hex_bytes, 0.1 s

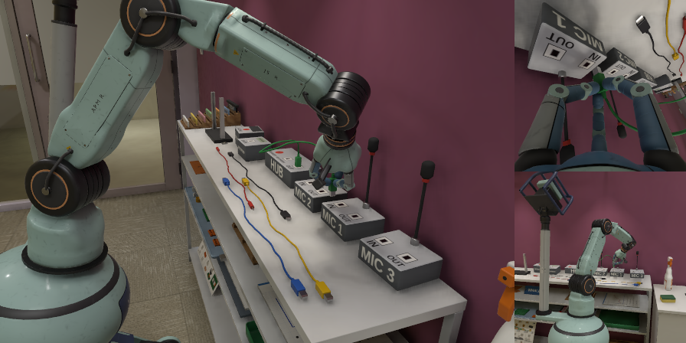R 174 305 765, 12 80 59, -50 -47 73, 10, tips 0 -10 142, 14 4 144, -14 4 144. Base. Camera 424, 0 35 94, 100 0 0

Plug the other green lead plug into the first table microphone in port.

7C07F48507A37A080FFEF800800800800800800800800800800800800
